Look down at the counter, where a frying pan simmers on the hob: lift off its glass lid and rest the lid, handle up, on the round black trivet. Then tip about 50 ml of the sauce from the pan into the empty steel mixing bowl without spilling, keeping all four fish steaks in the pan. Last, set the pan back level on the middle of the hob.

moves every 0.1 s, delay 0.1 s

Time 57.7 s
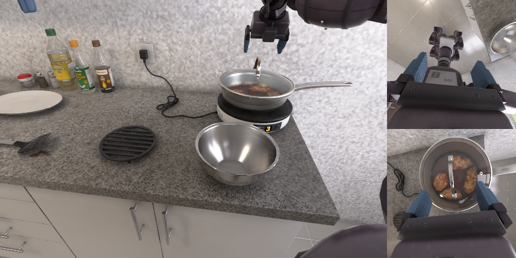C536 R554543422507587550599500486094e606510333 L451506295500600500580500560094e390476235

R503525518
R502526518500499500460e492508509
R502522515501499500466e494505506
R501516510501500500500
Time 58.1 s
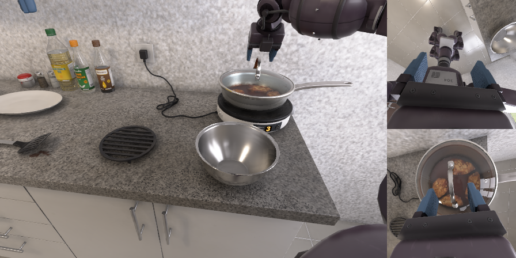C536 R555552428507587549599500487056e604513336 L451507295500600500580500560094e390476235

R501513507
R501507504
hold
hold
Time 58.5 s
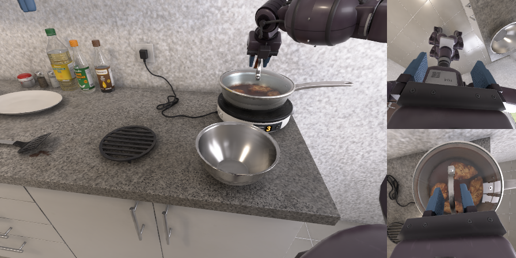C536 R556557432507586550599500487036e602514338 L451506295500600500580500560094e390476235

R500499500500500500464
hold
hold
hold
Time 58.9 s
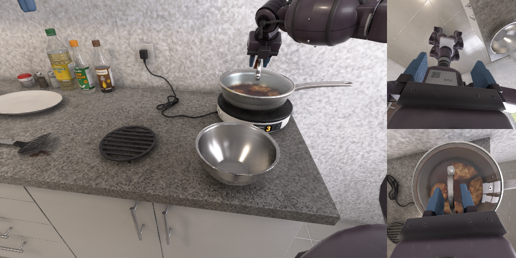C536 R556557432507586550599500487033e602514338 L451506295500600500580500560094e390476235

hold
hold
hold
hold
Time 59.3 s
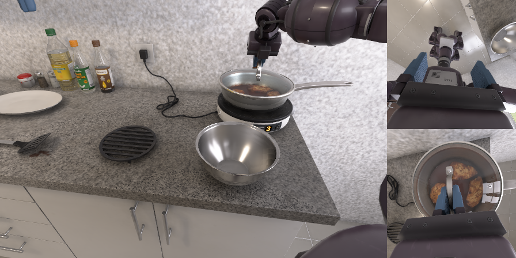C536 R556557432507586550599500487010e602514338 L451506295500600500580500560094e390476235

R499497500
R499493500
R499486500
R500479499
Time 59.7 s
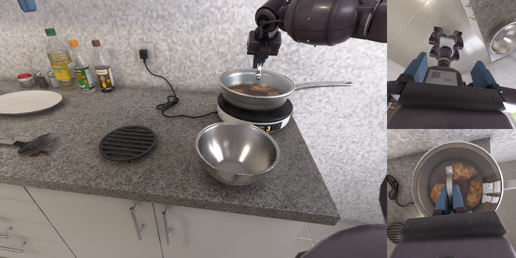C536 R556557432507586550599500487010e602514338 L451506295500600499580501560094e390476235

R500472499
R499465498
R491463496500498500500
R481466491500495500500
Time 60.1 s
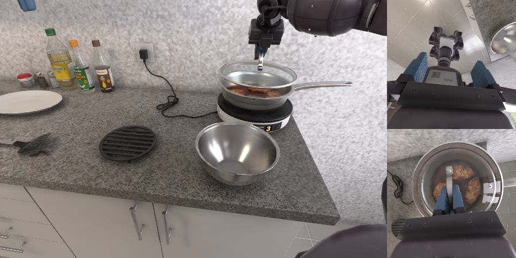C536 R556547432507587550599500487010e602512338 L451506295500600500580501560094e390476235

R466480485501491500500
R456493480501489500500
R449502477500487500500
R448502476500487500500
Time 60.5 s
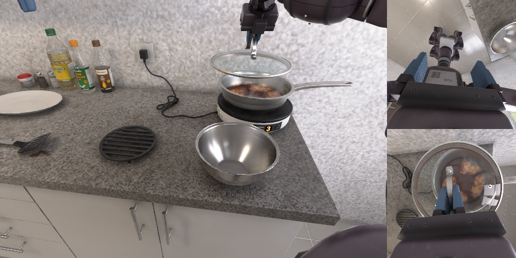C536 R544539426502586551600500497010e600511339 L451506295500600500580501560094e390476235

R448502476500487500500
R450503476500487500500e486501510
R449504476499487500500
R449503476499487500500
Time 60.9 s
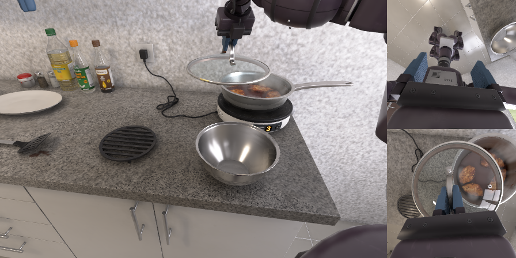C536 R523540417492586550599500515010e595513342 L451506295500600500580501560094e390476235

R448503476500487500500
R449502476500487500500
R449503476500487500500
R449503475500487500500
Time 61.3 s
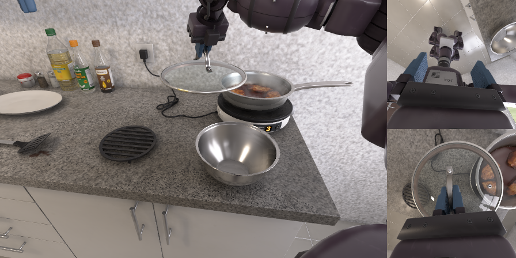C536 R502542407484586548594499533010e587515347 L451507295500600499580501560094e390476235

R449503476500487501500
R449502476500487501500e469505512
R450502476500487500500e467503511
R450503475500487500500e465504510
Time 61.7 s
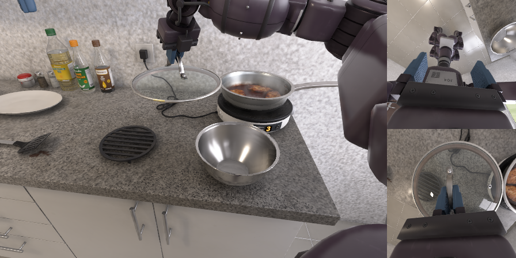C536 R482544398475586544587500550010e575518352 L451506295500600500580501560094e390476235

R450503475500487500500e464505509
R450503475500487500500e462506508
R450504476500487500500e461506507
R451507477499488500500e461507505
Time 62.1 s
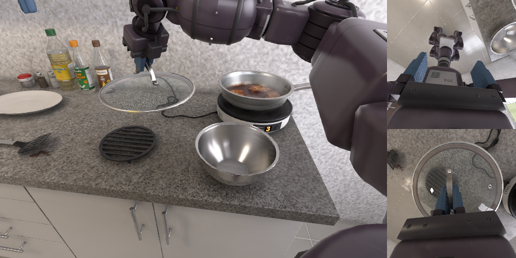C536 R461546388468586539576499565010e560521356 L451507295500600500580501560094e390476235

R456516478500489500500e465511504
R463525481500490500500e471514502
R475536486500493500500
R485542492500496500500
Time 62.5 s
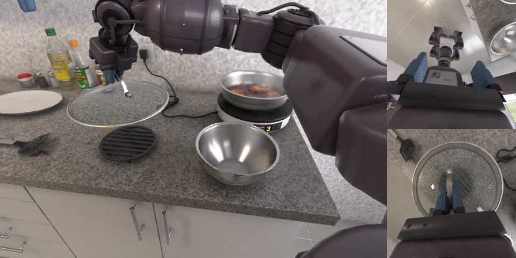C536 R443553379462586533565499576010e546525358 L451506295500600500580501560094e390476235

R495546496
R499544499
R501539500499500500500
R501532499
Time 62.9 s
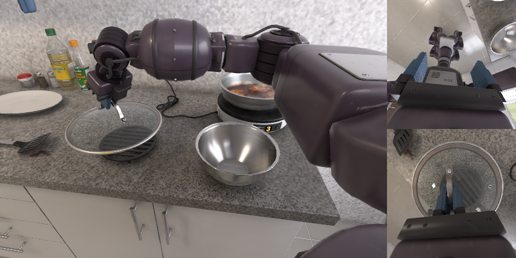C536 R439571377461586532562499579010e543534358 L451507295500600500580500560094e390476235

R501522499
R501513499
R502505500
hold
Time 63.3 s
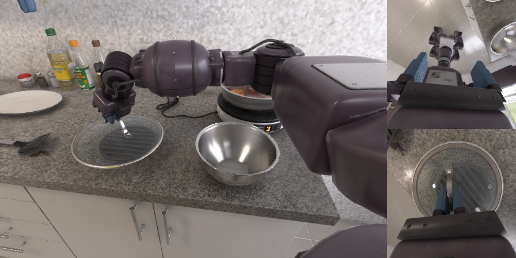C536 R439581377461586531562500579010e543539358 L451506295500600500580500560094e390476235

hold
R500498499
hold
hold
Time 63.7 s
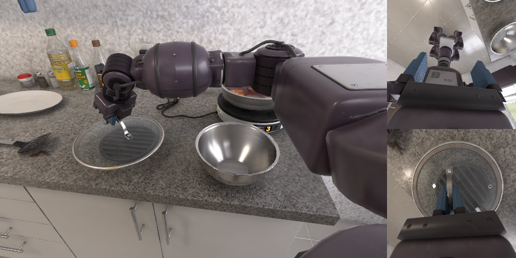C536 R439582377461587531562500579010e543539358 L451507295500600500580500560094e390476235

hold
R500500500
R500502500
R501504499
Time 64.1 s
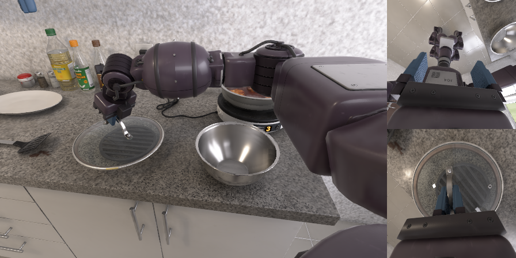C536 R439582377461587531562500579010e543539358 L451507295500600500580500560094e390476235

R501503499
R501503499
R500503500
R500504500
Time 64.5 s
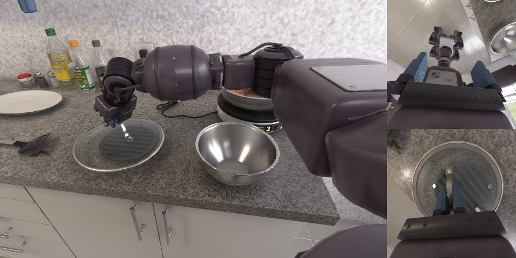C536 R439584377461586531562500579010e543540358 L451507295500600500580500560094e390476235

R500504499
R501504499
R501504499
R501503499
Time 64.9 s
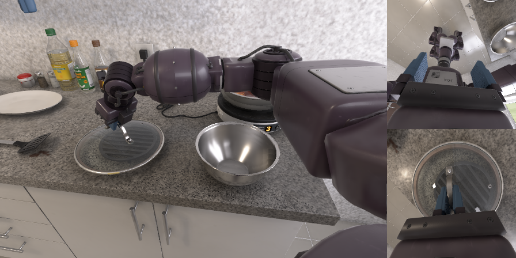C536 R439587377461587531562500579010e543542357 L451507295500600500580500560094e390476235

R500503499
R500503499
R500504500
R500504499
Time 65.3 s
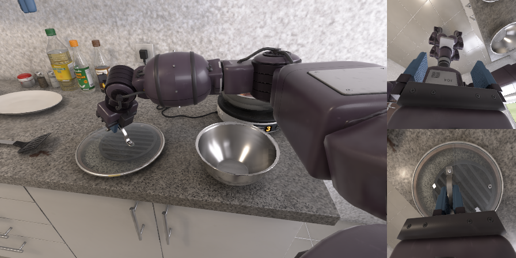C536 R439589377461587531562500579010e543543357 L451507295500600500580500560094e390476235

R500504499
R500504499
R500498499
hold
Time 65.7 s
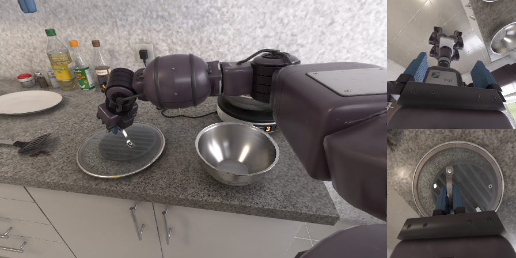C536 R439590378461586532562499579010e543543358 L451507295500600500580500560094e390476235

hold
hold
hold
hold
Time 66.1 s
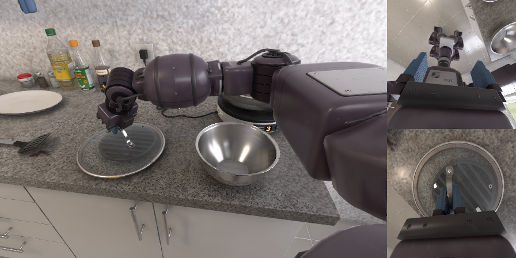C536 R439590377461587531562499579010e543543357 L451507295500600500580500560094e390476235

R500499500
R500501500500500500533
hold
hold
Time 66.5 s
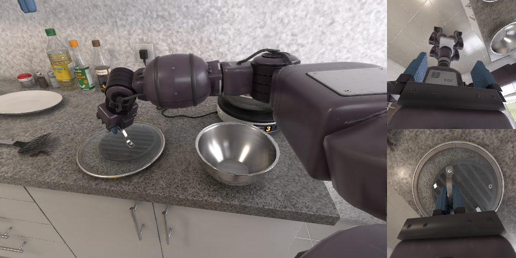C536 R439590377461587532562499579010e543543357 L451507295500600500580500560094e390476235

hold
hold
hold
R501499500
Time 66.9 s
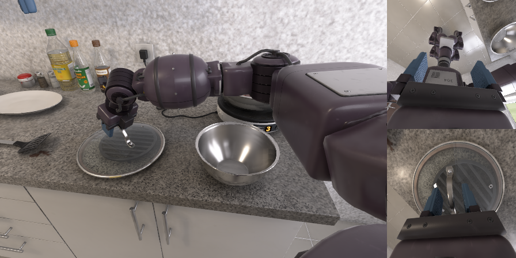C536 R439590377461587531562499579043e543543357 L451507295500600500580500560094e390476235

R501495499
R502487499500500500511
R503474498
R505462496500500501519
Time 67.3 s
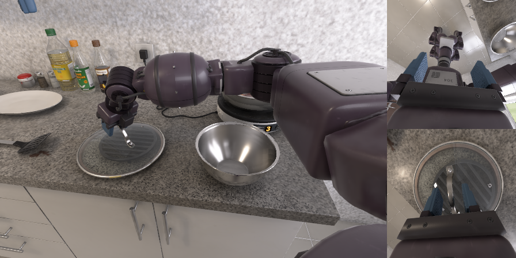C536 R439588377461587531562499579043e543542358 L451507295500600500580500560094e390476235

R512452493498500502500
R521450489495500504504
R538460485490501509500
R554474481485502515500
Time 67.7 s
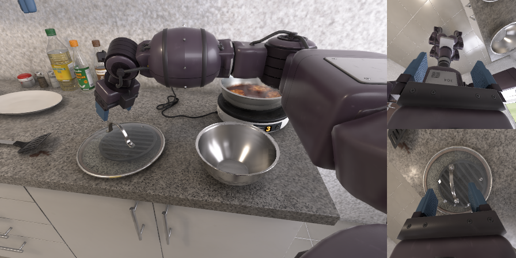C536 R444571374458586529562503579066e550534358 L451507295500600500580500560094e390476235

R565485486481506519500
R567487494480511520500
R564488505481517520500
R561487515484521520500e570471461
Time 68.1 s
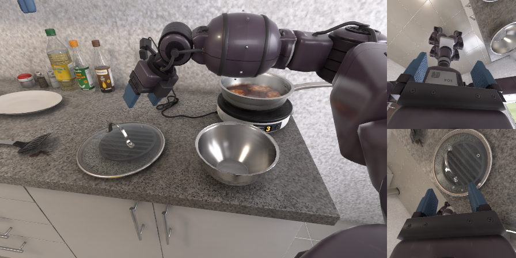C536 R467563369440579514563536569066e580530352 L451507295500600500580500560094e390476235

R558486527487525519500
R556484537489527518500
R554484542490528517500
R554483545492528517500
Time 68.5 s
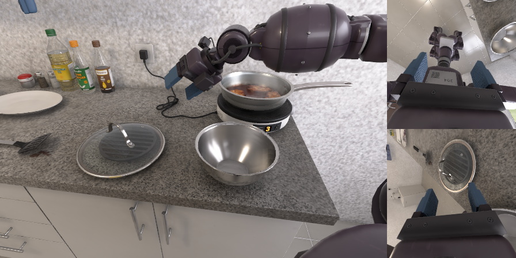C536 R491557379426564522567564537066e605518337 L451507295500600500580500560094e390476236

R556481545494527517500
R558479544497526517500
R560478544499526516500
R560477543499526516500
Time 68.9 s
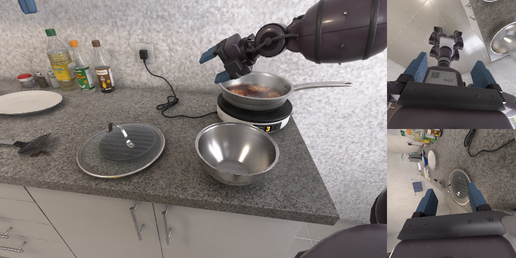C536 R513549397425549545557582507066e614505324 L451507295500600500580500560094e390476235

R561477541500525517500
R563476539501525518500
R566475534503525520500
R569476528504524521500
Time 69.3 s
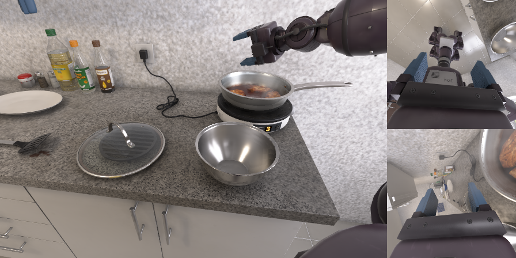C536 R538539413436532570535593489066e618499316 L451507295500600500580500560094e390476235

R569479521505523522500
R568484516505523524500
R563496507504523525500
R558509497503522526504
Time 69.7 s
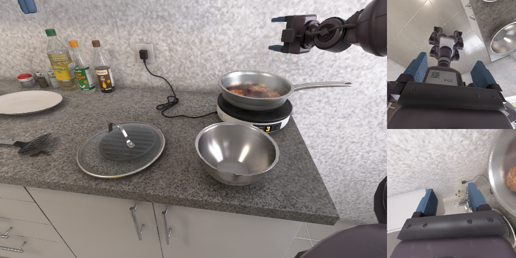C536 R565531423455510589500599489066e621497309 L451507295500600500580500560094e390476235

R552522485502521526500
R548533477501521526510
R541543469499522524500
R535552465496521522513
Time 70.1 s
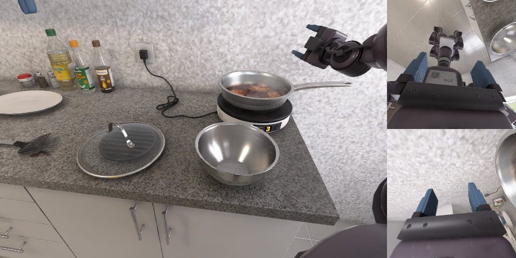C536 R588538419483496598462592497067e623495305 L451507295500600500580500560094e390476235

R526558471496517518500
R519560483497513513500
R510557498498507508500
R504548508
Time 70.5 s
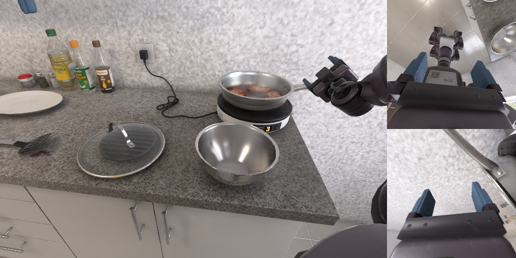C536 R600559408508499600440580506080e622498308 L451507295500600500580500560094e390476236

R501533509
R500520506
R500509502
R499503501
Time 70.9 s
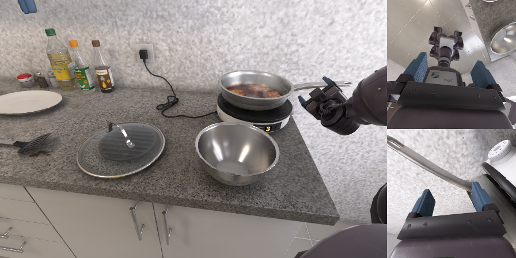C536 R601574410510500600438578506080e619505317 L451507295500600500580500560094e390476235

hold
hold
hold
R501500504
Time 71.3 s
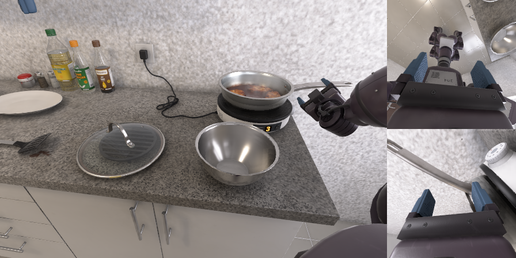C536 R601575411510500600438578506080e619506318 L451507295500600500580500560094e390476235

R501500509
R502500517
R504500524
R505499526
